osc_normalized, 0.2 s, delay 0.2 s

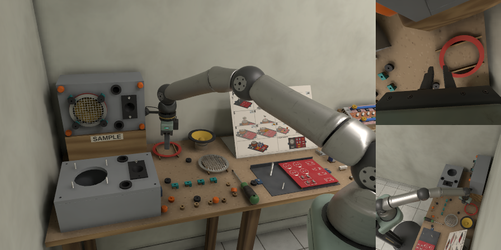R 665 -332 74, 0 1 -100, 34 -94 -1, 20. Base. Camera 295 597 670, 26 -85 -45, -95 -31 4

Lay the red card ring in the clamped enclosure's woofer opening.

[0.001, -0.005, -0.062, -0.015, -0.001, 0.006, 0.63, 0.000, 0.000, 0.000]
